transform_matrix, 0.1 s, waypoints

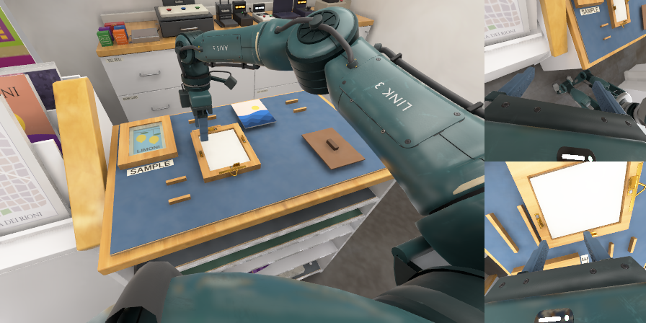R 601 -85 67, -9 7 -99, -100 1 9, 67. L 386 389 184, 21 -55 -81, -57 -74 36, 110. Base. Head -20 46. Camera 105 -27 440, 65 -24 -72, -34 -94 0
right matrix: -0.013 -0.996 -0.086 0.601 -0.997 0.006 0.071 -0.085 -0.070 0.087 -0.994 0.067; gripper: 0.067
left matrix: 0.797 -0.567 0.207 0.386 -0.384 -0.741 -0.551 0.389 0.466 0.360 -0.808 0.184; gripper: 0.110
base: 0.000 0.000 0.000
head: -0.349 0.801

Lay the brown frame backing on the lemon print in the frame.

right matrix: -0.011 -0.996 -0.088 0.601 -0.998 0.005 0.067 -0.086 -0.067 0.089 -0.994 0.087
left matrix: 0.797 -0.567 0.208 0.386 -0.384 -0.741 -0.551 0.389 0.466 0.360 -0.808 0.185
